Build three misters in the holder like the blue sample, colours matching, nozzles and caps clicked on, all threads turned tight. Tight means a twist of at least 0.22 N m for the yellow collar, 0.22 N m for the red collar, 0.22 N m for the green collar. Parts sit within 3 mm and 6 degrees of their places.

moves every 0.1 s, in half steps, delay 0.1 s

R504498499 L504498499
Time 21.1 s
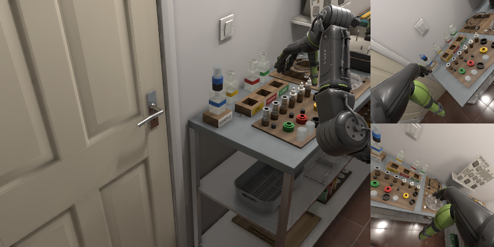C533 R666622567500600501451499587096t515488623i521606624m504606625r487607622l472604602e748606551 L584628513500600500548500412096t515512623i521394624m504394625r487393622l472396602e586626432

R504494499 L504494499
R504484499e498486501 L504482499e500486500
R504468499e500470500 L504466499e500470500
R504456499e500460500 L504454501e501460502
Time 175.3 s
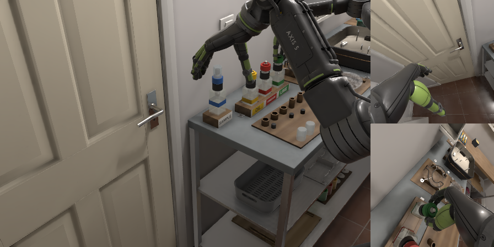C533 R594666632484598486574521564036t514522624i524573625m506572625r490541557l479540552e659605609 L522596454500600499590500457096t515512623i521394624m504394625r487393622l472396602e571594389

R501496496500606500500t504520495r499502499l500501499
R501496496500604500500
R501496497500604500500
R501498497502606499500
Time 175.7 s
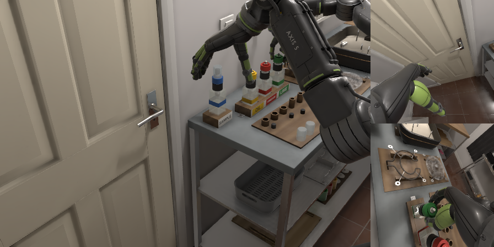C533 R594666632479598502597521491036t515522624i524574625m506572625r490542556l478542551e649607606 L522596454500600500590500457096t515512623i521394624m504394625r487393622l472396602e571594388

R501498497502606499500
R501498497500604500500
R501498497501604502500e515504508
R502498499500606500500
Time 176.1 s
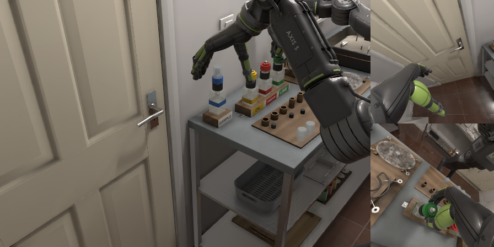C533 R594666632488598516561520424036t515522624i524574625m506572625r490543556l478542551e646611606 L522596454500600500590500457096t515512623i521394624m504394625r487393622l472396602e572594388

R502496499500606500500
R502496499503606501500
R502496499502606499500
R502498499500604500500
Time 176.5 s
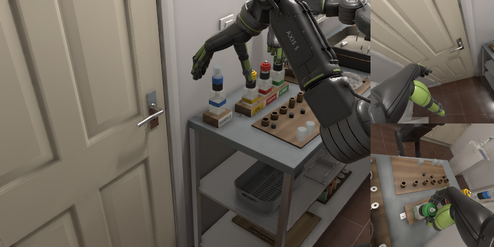C533 R594666632503598521488521403036t515522624i524574625m506572625r490543556l478542551e656611609 L522596454500600500590500457096t515512623i521394624m504394625r487393622l472396602e572595388

R500498500501604502500
R500498500502606499500e570492506
R502498499502606499500
R502498499503600501500t502516496i499490498m500493498
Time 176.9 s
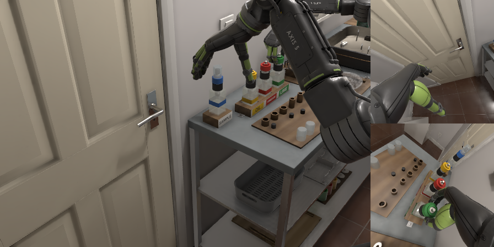C533 R594666632518598512422521441036t515522624i524574625m506572625r490543556l478542551e671610612 L522596454500600499590500457096t515512623i521394624m504394625r487393622l472396602e571594388

R502498499501564502500t501506499i500496499m500497499
R501496497500524500500t500499500i500501500m500501500
Rt500497500i500503500m500503500
Rt500495500i499505500m500505500
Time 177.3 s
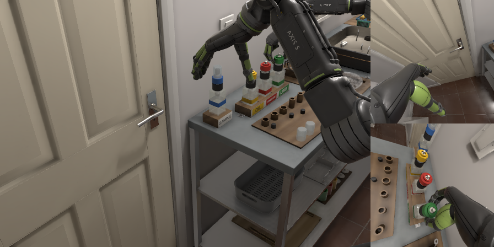C533 R594666632520598502403521485038t515521624i524574625m506573625r490543556l478542551e678609612 L522596454500600500590500457096t515512623i521394624m504394625r487393622l472396602e571594388

hold
Ri500501500m500502500
Rt500498500r500498503l500500503
Rt500499500r500498506l501498505
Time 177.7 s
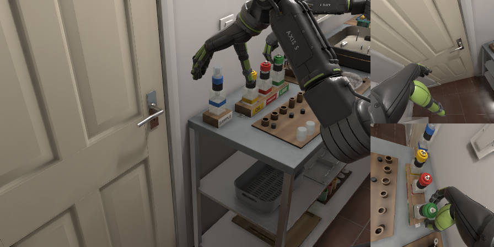C533 R594666632521598503403521485047t515517624i523579625m506578625r490543556l478542551e678609612 L522596454500600499590500457096t515512623i521394624m504394625r487393622l472396602e571594388

Rr500499505l501497505
Rr500500503l501498504
Rr500500502l500500503
Rr500500502l500500502
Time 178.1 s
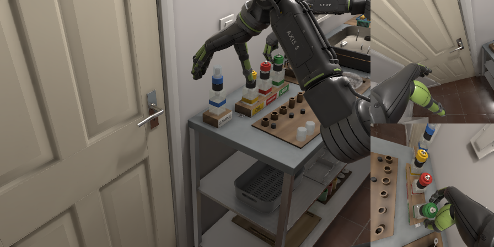C533 R594666632521598503403521485047t515516624i524578625m506577625r490541561l479539556e678609612 L522596454500600499590500457096t515512623i521394624m504394625r487393622l472396602e571594388

R502498499500496500500r500500502l500500502
R504498499500460500500r500500502
R503498497501418502500r500500502
R501498496501398502500l501500501
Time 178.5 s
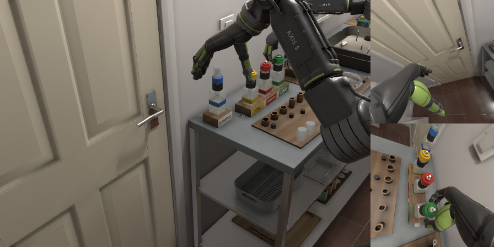C533 R595666632521598505406521473047t515516624i524578625m506577625r490541564l478539559e677610612 L522596454500600500590500457096t515512623i521394624m504394625r487393622l472396602e571594388

R501498496500394500500r500500501
R503496497500394500500
R505496496501394502500
R505498496501394502500
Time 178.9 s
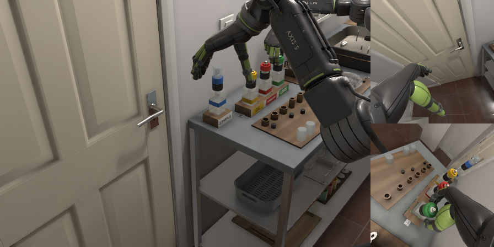C533 R594666632511598518452521415047t515516624i524578625m506577625r490541565l479539560e663611611 L522596454500600499590500457096t515512623i521394624m504394625r487393622l472396602e571594388

R504498499500394500500e429496478
R504498499500396500500
R504496499502396499500
R504498501502394499500
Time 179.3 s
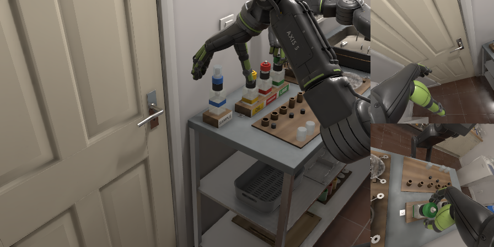C533 R594666632494598519528520406047t515516624i524578625m506577625r490541565l479539560e650611607 L522596454500600500590500457096t515512623i521394624m504394625r487393622l472396602e571595388

R504498501500394500500
R504498501500394500500
R504498501501394502500e509482501
R503498501500396500500
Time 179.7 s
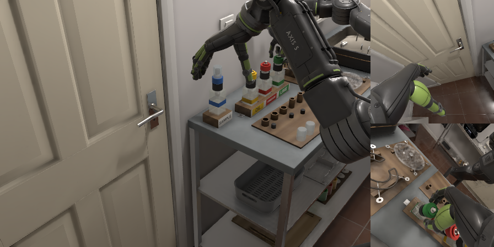C533 R594666632482598509587521455047t515516624i524578625m506577625r490541565l479539560e647609606 L522596454500600500590500457096t515512623i521394624m504394625r487393622l472396602e571594388

R503498501500396500500
R503498501500394500500
R501498502500394500500
R500500500498396501500
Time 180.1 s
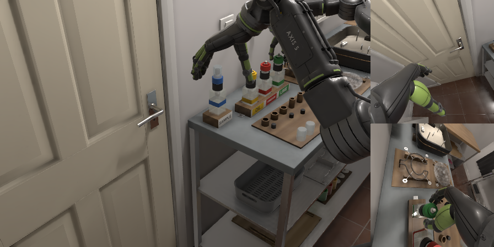C533 R594666632481598493593521532047t515516624i524578625m506577625r490541565l479539560e653606608 L522596454500600500590500457096t515512623i521394624m504394625r487393622l472396602e571594388

R500498500498396501500
R500498500499396503500
R499498498499396503500
R499498498501394502500
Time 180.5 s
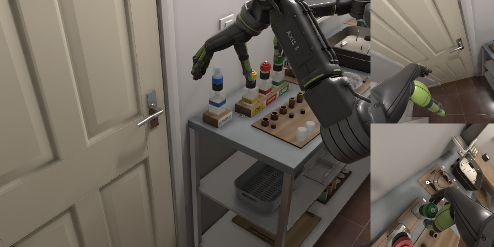C533 R594666632491598481542521588047t515516624i524578625m506577625r490541565l479539560e665606610 L522596454500600500590500457096t515512623i521394624m504394625r487393622l472396602e571594388

R499498498501394502500e553510505
R501498497500396500500
R501498497499396503500
R501498497499394503500
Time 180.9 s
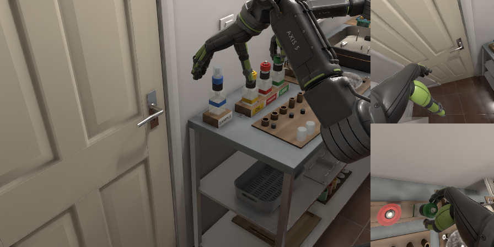C533 R594666632508598481465521591047t515516624i524578625m506577625r490541565l479539560e677609612 L522596454500600500590500457096t515512623i521394624m504394625r487393622l472396602e571594389

R502498499501400502500
R500498500501436502500
R502498499500476500500
hold
